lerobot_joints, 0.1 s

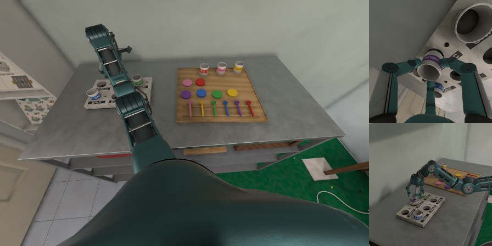R joints -17 71 55 -4 -76 -158, 726 220 88, 15 24 -96, -99 3 -15, 45, tips 0 -31 152, 27 15 152, -27 15 152. Torso joints 431. Base. Camera 98 -15 496, 53 -11 -84, -21 -98 0
{"j1.pos": -17.2, "j2.pos": 71.4, "j3.pos": 54.8, "j4.pos": -3.9, "j5.pos": -76.1, "j6.pos": -157.9, "grip.pos": 31, "thumb_x.pos": 0.0, "thumb_y.pos": -31.3, "thumb_z.pos": 152.0, "index_x.pos": 26.7, "index_y.pos": 15.4, "index_z.pos": 152.3, "middle_x.pos": -26.8, "middle_y.pos": 15.5, "middle_z.pos": 152.4, "t1.pos": 431.3, "forward.pos": 0.0, "left.pos": 0.0, "turn_left.pos": 0.0}

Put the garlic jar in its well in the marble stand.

{"j1.pos": -16.9, "j2.pos": 71.5, "j3.pos": 53.7, "j4.pos": -3.5, "j5.pos": -75.6, "j6.pos": -157.9, "grip.pos": 21, "thumb_x.pos": 0.0, "thumb_y.pos": -22.5, "thumb_z.pos": 149.6, "index_x.pos": 14.4, "index_y.pos": 8.8, "index_z.pos": 148.0, "middle_x.pos": -14.6, "middle_y.pos": 8.9, "middle_z.pos": 148.0, "t1.pos": 431.3, "forward.pos": 0.0, "left.pos": 0.0, "turn_left.pos": 0.0}
